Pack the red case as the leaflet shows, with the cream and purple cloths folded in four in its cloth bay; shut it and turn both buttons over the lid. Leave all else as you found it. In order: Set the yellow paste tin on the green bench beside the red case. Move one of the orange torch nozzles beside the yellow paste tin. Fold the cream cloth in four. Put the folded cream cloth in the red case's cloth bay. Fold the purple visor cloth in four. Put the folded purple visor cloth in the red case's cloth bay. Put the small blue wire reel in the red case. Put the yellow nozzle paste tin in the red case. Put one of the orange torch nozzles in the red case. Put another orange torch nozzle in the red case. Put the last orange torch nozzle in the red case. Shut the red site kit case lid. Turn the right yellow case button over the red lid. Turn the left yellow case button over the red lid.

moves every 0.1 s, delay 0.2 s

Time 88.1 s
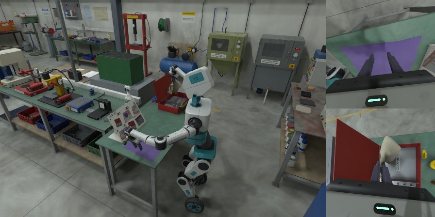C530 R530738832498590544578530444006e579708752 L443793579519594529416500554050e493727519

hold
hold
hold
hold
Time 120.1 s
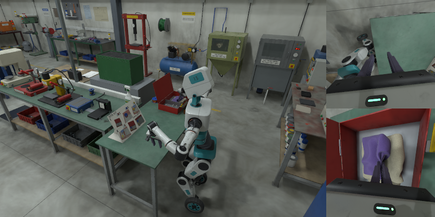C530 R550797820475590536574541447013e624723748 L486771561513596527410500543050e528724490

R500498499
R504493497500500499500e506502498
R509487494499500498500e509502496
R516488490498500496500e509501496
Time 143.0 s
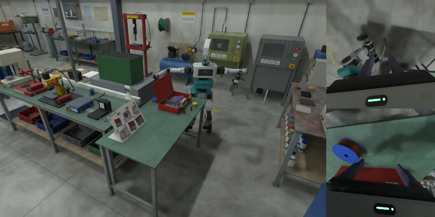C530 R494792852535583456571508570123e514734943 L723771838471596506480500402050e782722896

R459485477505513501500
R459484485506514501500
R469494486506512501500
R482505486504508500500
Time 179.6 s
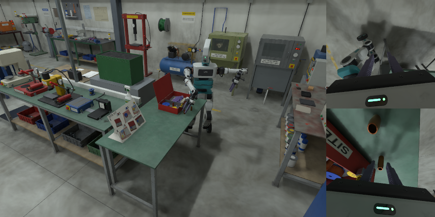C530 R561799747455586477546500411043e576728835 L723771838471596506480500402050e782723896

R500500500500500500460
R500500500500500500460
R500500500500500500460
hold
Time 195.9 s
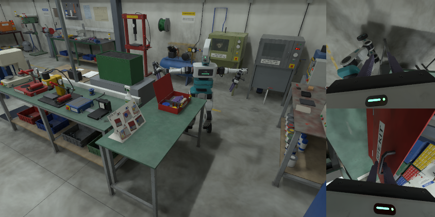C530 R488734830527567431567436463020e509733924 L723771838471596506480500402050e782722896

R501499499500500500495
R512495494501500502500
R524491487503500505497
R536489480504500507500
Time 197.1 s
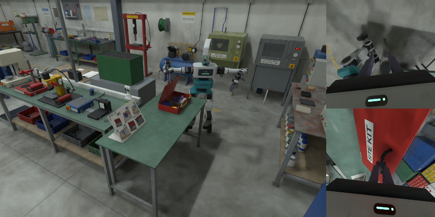C530 R521732812509580440580458456012e508722913 L723771838471596506480500402050e782722896

R537527481505499508500e505482473
R534531482505500508500
R531534484505500508500
R528538485504499507500
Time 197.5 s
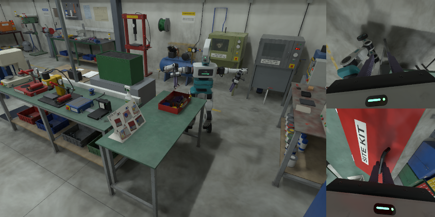C530 R539742803499584446584472454012e509715901 L723771838471596506480500402050e782722896

R525541487504500507500
R520542490505500508500e513493469
R516541492505499508500e514496470
R510533495504500506500e511500477
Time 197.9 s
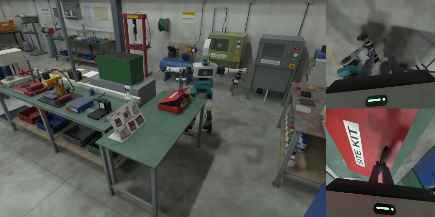C530 R552759796487587452587486452012e513710886 L723771838471596506480500402050e782722896

R506524497502500504500e508502484
R504518499502499503500e505502490
R503516499502500502500e505501491
R502509500501500501500
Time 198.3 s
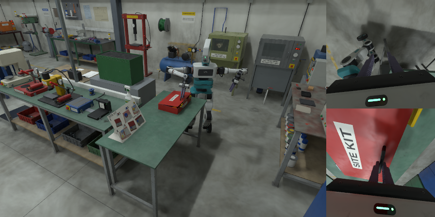C530 R557775793479588457588498452012e519709875 L723771838471596506480500402050e782722896

hold
hold
R500500501500500500514
hold
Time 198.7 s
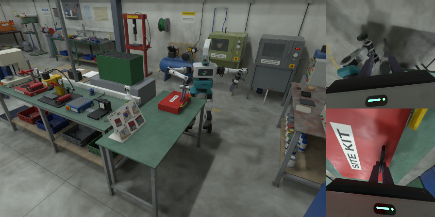C530 R558779792476588458588500452012e520710873 L723771838471596506480500402050e782722896

hold
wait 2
R499499499
R499497500
R503487506
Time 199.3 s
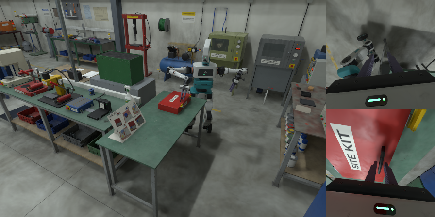C530 R558779793477588458588500452026e520710873 L723771838471596506480500402050e782722896

R508476512501500499500
R517472520505500496500
R527473527509499493500
R532478536513498492500
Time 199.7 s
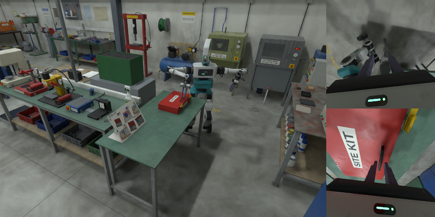C530 R560772796478588459588500452026e520708874 L723771838471596506480500402050e782722896

R532486543515497491500e503489501
R535500538515498490500
R537513529514499491500
R531524516510500493500
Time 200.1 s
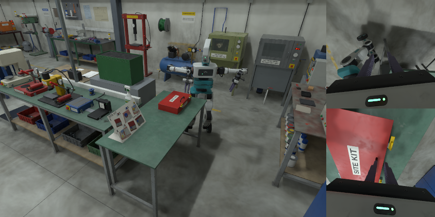C530 R574764812491596475589497454026e521703874 L723771838471596506480500402050e782722896

R520526505506501495500
R510517501503501497500
R503506500
hold
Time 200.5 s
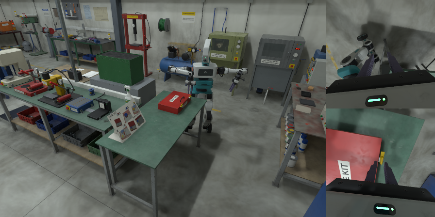C530 R586774818500599488588495453026e524705868 L723771838471596506480500402050e782722896

hold
R500508499
R500515498
R500517498500501499500
R500515498500501499493
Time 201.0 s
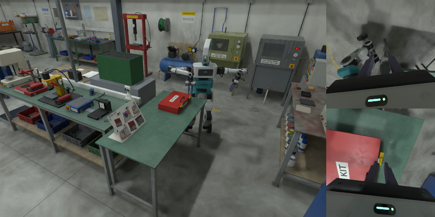C530 R586775817500599488588494453026e524706868 L723771838471596506480500402050e782722896

R500510498
hold
R500501500500500500493
R500500500500500500493
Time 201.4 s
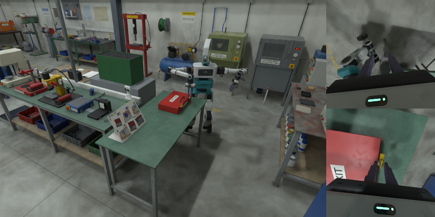C530 R586781816501599488588494452023e524709867 L723771838471596506480500402050e782722896

R500500500500500500494
R500500500500497501496
R499500500500486502500e500496501
R499500500500472503497
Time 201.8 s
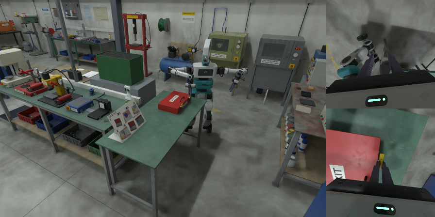C530 R586782816501599488588494452010e524709867 L723771838471596506480500402050e782722896

R499500500500460505500
R499500501499453506500
R499500501499450505500
R499500501500450506500e499500501
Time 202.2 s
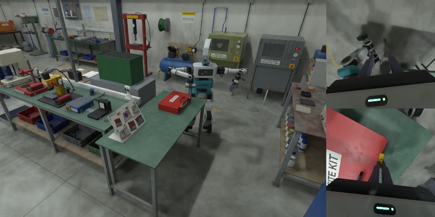C530 R586782816500599489599498488008e524708867 L723771838471596506480500402050e782722896

R499500501500450507500
R499500500500452507500
R499500500500460505504
R499500500499470504500
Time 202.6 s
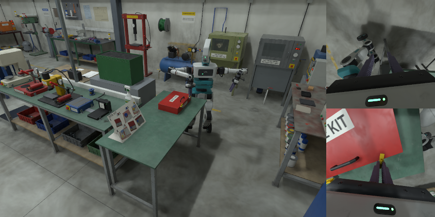C530 R586782816501599488580506559009e524709867 L723771838471596506480500402050e782722896

R499500500499484503500
hold
hold
hold
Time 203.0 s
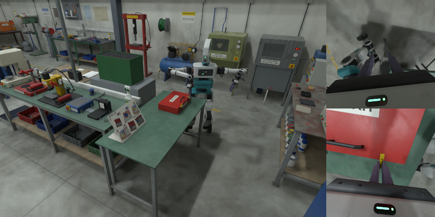C530 R586782816502599489547509588010e524710867 L723771838471596506480500402050e782722896

R499500500500498501500
hold
hold
R499500500499499501516
hold
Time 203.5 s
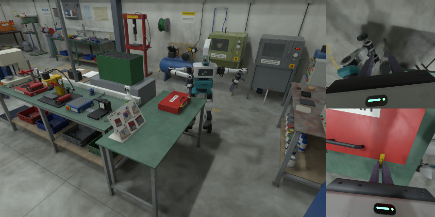C530 R586782816502599489546509588010e524710867 L723771838471596506480500402050e782722896

hold
hold
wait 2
R500497500
R500487502e501491502
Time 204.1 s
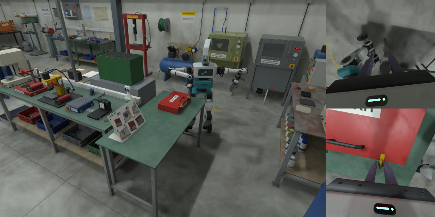C530 R586782816501599488545510589026e524710867 L723771838471596506480500402050e782722896

R500477502500499500500
R498480498500494501500
R495490492501489502500
R493499488501485502500
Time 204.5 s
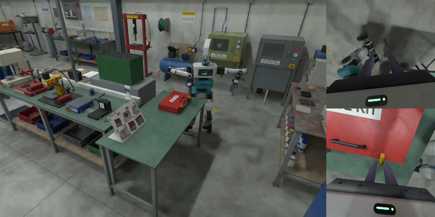C530 R586776817501599488544510589026e524707868 L723771838471596506480500402050e782722896

R493505485501483502500
R493508484501483502500
R492508483500483502500
R491506482500483503500
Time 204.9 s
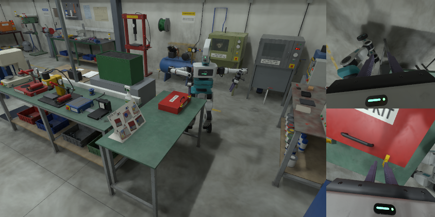C530 R583775812501599490525510596026e524707867 L723771838471596506480500402050e782722896

R490503480500482503500
R489501477500482503500
R488500475500483502500
R487497473500483503500
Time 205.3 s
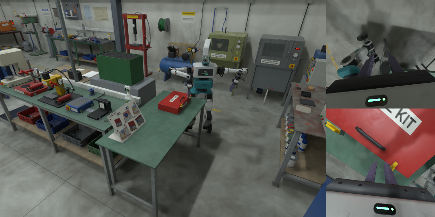C530 R579777804500600491498509600026e526709864 L723771838471596506480500402050e782722896

R486495471500482503500
R485494470499482503500e512496489
R484493469499483503500
R484492469499483503500
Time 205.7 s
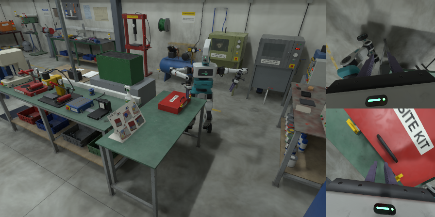C530 R574776793499600491471508595026e530710859 L723771838471596506480500402050e782722896

R485493471499482503500
R485494473499482503500
R486494474499482503500
R487495476500482503500
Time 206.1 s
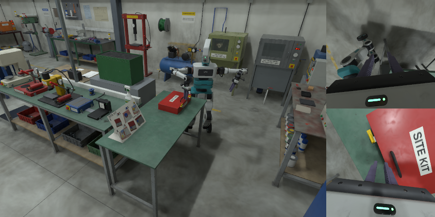C530 R566773779497599490447507584026e536709854 L723771838471596506480500402050e782723896

R487497477500482502500
R487498478499482502500
R487499479499483502500
R489504482499485502500
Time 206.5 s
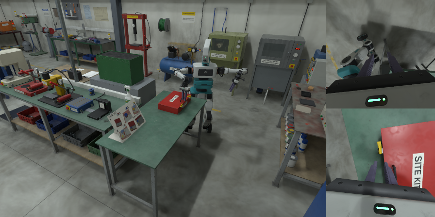C530 R560771769497599490426505567026e544710848 L723771838471596506480500402050e782723896

R492509485499488502500
R495507491499493502500
hold
hold
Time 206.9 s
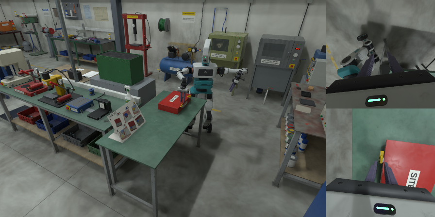C530 R555773761497599488412503547026e552712843 L723771838471596506480500402050e782723896

hold
R499508498
R499515497500501499500
R499518497
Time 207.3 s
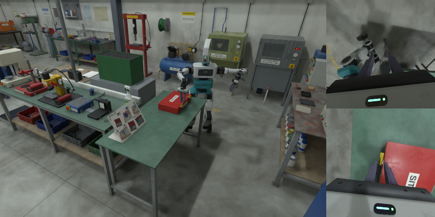C530 R555774760497599488412503547026e552713843 L723771838471596506480500402050e782723896

R499516498500501499493
R500510499
R500505500
R500501500
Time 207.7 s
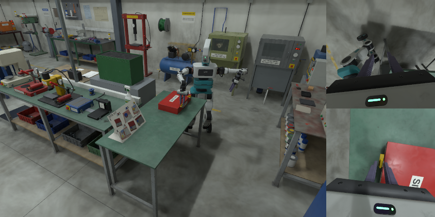C530 R555780759498599488412504548026e553716842 L723771838471596506480500402050e782723896

hold
R500500500500500500493
R500500500500502500500
R500500500500514499496
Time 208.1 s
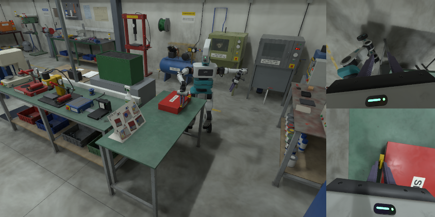C530 R555781759498599488412504548019e552717842 L723771838471596506480500402050e782723896

R500500500500528497500
R501500500499539495497
R501500500498547494500
R501500500498550493500
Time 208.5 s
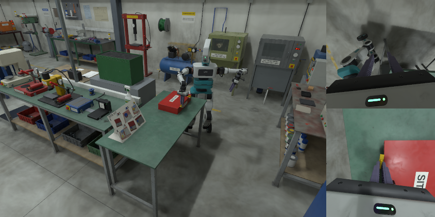C530 R555781759497599488430506571009e553716842 L723771838471596506480500402050e782723896

R501500499498550492504
R501499499498549492500
R501499499497547493500
R501499498497540495500
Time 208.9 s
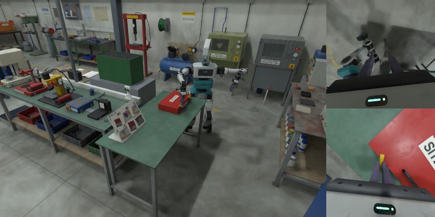C530 R554782759497599489488510599010e554716842 L723771838471596506480500402050e782723896

R501499498498530496500
R501499498498517498500
hold
R501499498499501500504
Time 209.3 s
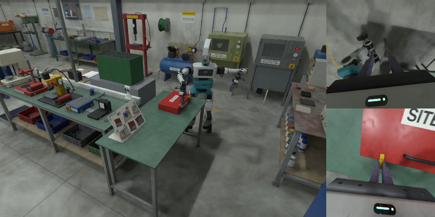C530 R555782760497599489546511588010e553717842 L723771838471596506480500402050e782723896

hold
hold
hold
hold
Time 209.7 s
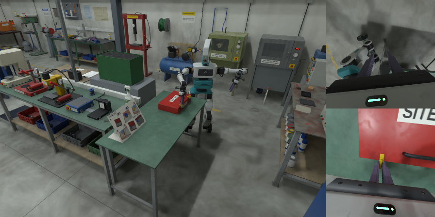C530 R555782760497599489550511586010e553716842 L723771838471596506480500402050e782723896

hold
R501499498499500500520
hold
hold
hold
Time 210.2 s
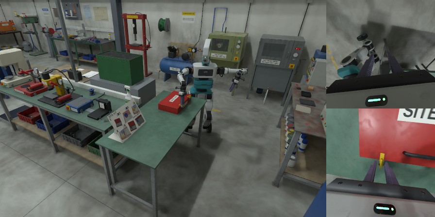C530 R555781759498599489550511586030e554716842 L723771838471596506480500402050e782723896

R499493501
R500478503
R502469512500500500540e485480511
R504470525500500500540e469478521
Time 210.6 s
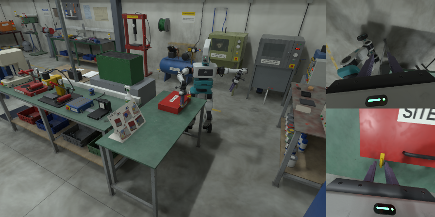C530 R555779759497599488550511586030e553716842 L723771838471596506480500402050e782723896

R505473536500500500540e462480527
R507471542500500499540
R508472541501500499540
R507476534501500499531
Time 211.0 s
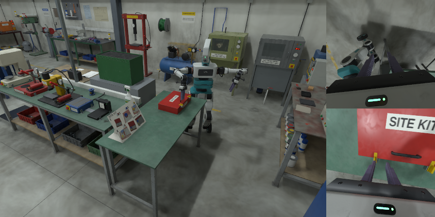C530 R557764773497599487550513586059e538705854 L723771838471595506480500402050e782722896

R505484523
R502493511
R501498503501500500500
R500500500
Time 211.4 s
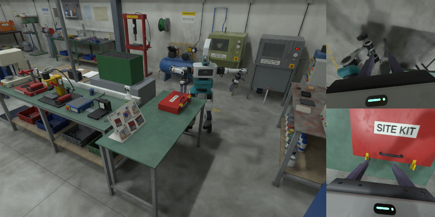C530 R560757784498599487550512586090e532702860 L723771838471595506480500402050e782722896

hold
hold
hold
hold
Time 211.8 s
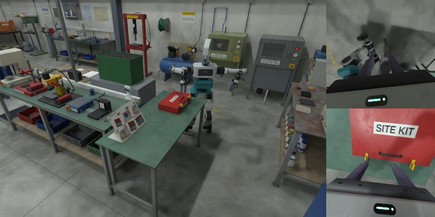C530 R560757784498599488550512586090e532702860 L723771838471596506480500402050e782722896

hold
hold
hold
hold
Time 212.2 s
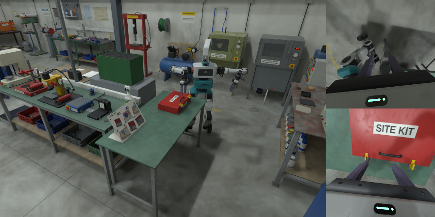C530 R560757784498599488550512586090e532702860 L723771838471596506480500402050e782722896

hold
hold
hold
hold
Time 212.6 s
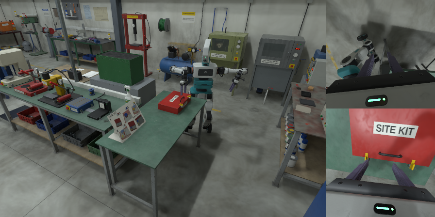C530 R560757784498599488550512586090e532702860 L723771838471596506480500402050e782722896

done
